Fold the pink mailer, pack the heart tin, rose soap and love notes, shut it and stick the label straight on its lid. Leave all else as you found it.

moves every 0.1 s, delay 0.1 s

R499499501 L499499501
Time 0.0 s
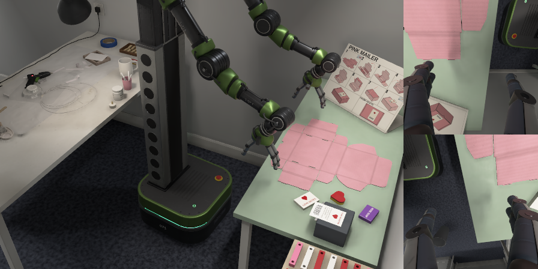C537 R560785591500600500584500446126t500425646i512574647m488574647e511698633 L631785701500600500416500554126t500575645i512426647m488426647e576698732

B503499501
B511496503
B521493507
B531490510
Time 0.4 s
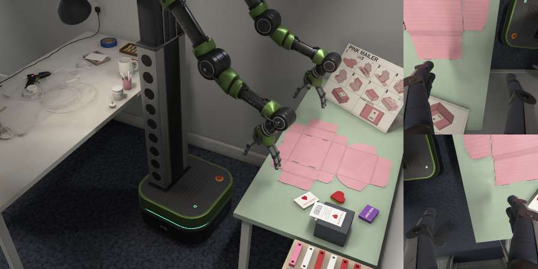C537 R562784590500600500584500446126t500425646i512574647m488574647e512698631 L633784700500600500416500554126t500575645i512426647m488426647e577698731

B539487512
R501501498 B545485513
B548485515
B547485515
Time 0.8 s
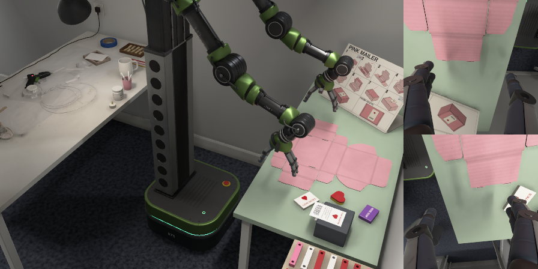C537 R576785581500600500586500449126t500425646i512574647m488574647e526697619 L644785693500600500414500551126t500575645i512426647m488426647e588697722

B544486514
B538488512
B530490509
B520493506
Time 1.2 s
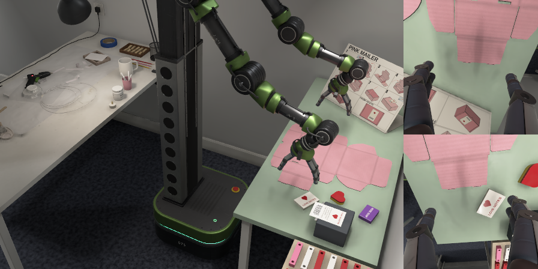C537 R595785570500600500588500452126t500425646i512574647m488574647e542698607 L658785684500600500412500548126t500575645i512426647m488426647e600698712

B510497503
hold
hold
hold
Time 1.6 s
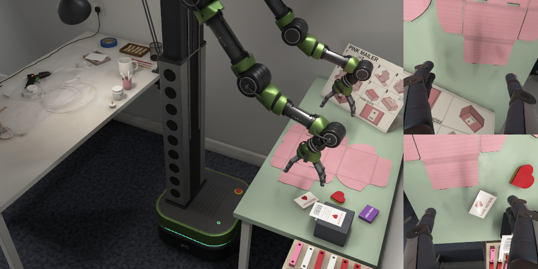C537 R600785567500600500588500453126t500425646i512574647m488574647e547699604 L662785682500600500411500547126t500575645i512426647m488426647e603698709

hold
hold
hold
hold
